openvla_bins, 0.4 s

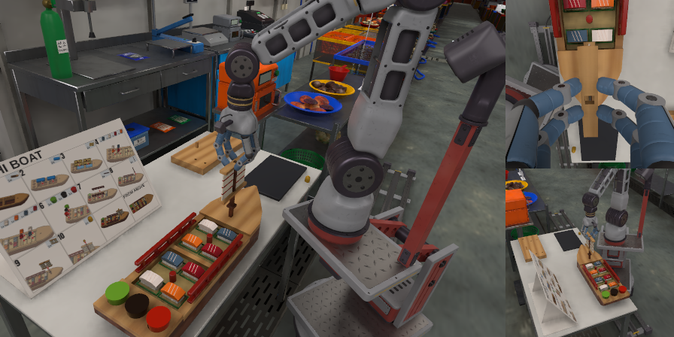R -44 -20 858, -9 85 52, -87 -32 37, 14, tips 18 -15 145, 18 15 145, -18 15 145, -18 -15 145. Base. Camera 1507, 10 -85 -52

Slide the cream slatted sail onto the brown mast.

126 148 140 128 128 128 0 128 128 128 128 128 128 128 128 128 128 128 128 128 128 128
